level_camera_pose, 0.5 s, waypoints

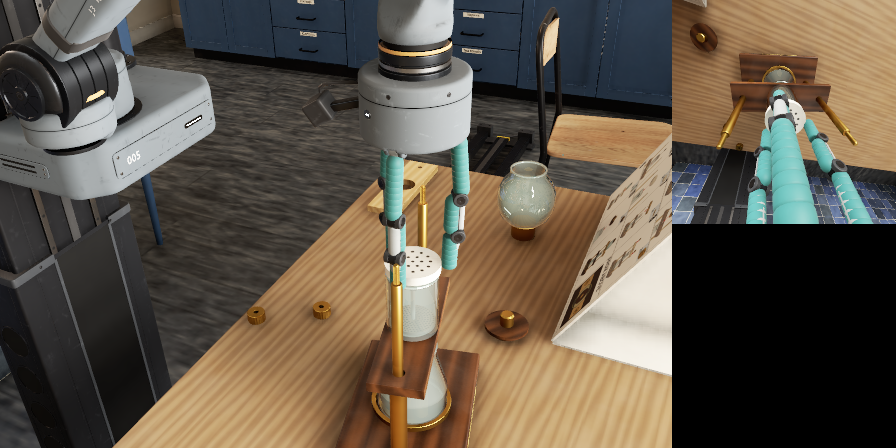R 56 409 598, -1 100 0, 50 0 -86, 56. Camera 638, -3 52 85, 100 6 0
R514602399499600500550500414056

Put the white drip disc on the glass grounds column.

R514604400499600500550501414076
